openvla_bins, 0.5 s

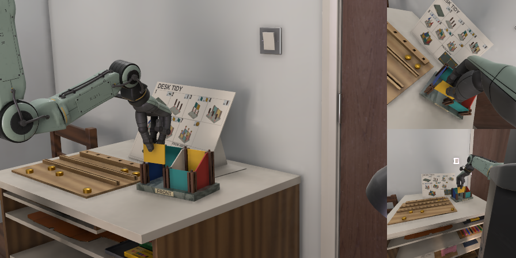R -121 47 1868, 5 97 22, 58 -21 79, 0, tips 19 46 148, 31 64 150, 8 65 150, -14 52 68. Base. Camera 581, -4 -98 -21

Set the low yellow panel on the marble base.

129 135 131 138 137 122 0 128 128 128 128 128 128 128 128 128 128 128 128 128 128 128
